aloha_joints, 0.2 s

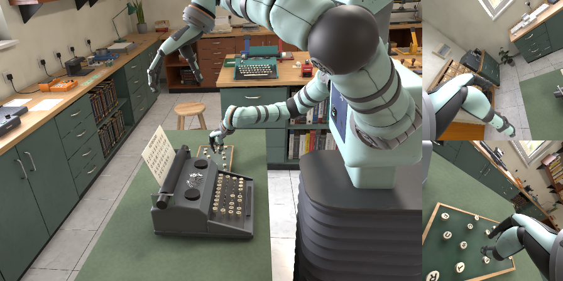R joints 21 43 -26 107 46 -108 106, 476 -318 70, 1 -1 -100, 80 -59 1, 11, tips 13 23 104, 13 55 106, 5 36 63. L joints 138 72 -99 97 134 -115 115, 469 240 544, 0 0 -100, -87 -50 0, 81, tips 13 10 103, 18 -89 104, 3 -90 105. Torso joints 320. Base. Camera 306 888 746, 14 -88 -46, -99 -12 -7
[2.409, 1.253, -1.725, 1.696, 2.332, -2.004, 2.006, 1.00, 0.013, 0.010, 0.103, 0.018, -0.089, 0.104, 0.003, -0.090, 0.105, 0.375, 0.746, -0.454, 1.875, 0.798, -1.885, 1.843, 0.13, 0.013, 0.023, 0.104, 0.013, 0.055, 0.106, 0.005, 0.036, 0.063, 0.320, 0.000, 0.000, 0.000]

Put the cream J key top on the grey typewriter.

[2.409, 1.253, -1.725, 1.696, 2.333, -2.005, 2.006, 1.00, 0.013, 0.010, 0.103, 0.018, -0.089, 0.104, 0.003, -0.090, 0.105, 0.438, 0.796, -0.450, 1.679, 0.791, -1.673, 1.689, 0.14, 0.013, 0.022, 0.104, 0.013, 0.055, 0.105, 0.005, 0.036, 0.063, 0.320, 0.000, 0.000, 0.000]
